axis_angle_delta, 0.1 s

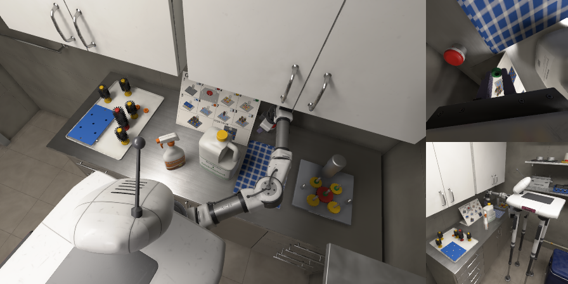R 850 -115 164, 8 27 -96, -99 14 -4, 21. Base. Camera 125 -200 1124, 48 23 -85, 46 -89 3

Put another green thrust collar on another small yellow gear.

position: -2.0 -4.4 -0.5; rotation: 0.20 -0.02 -0.98 4.4; gripper: 1.0
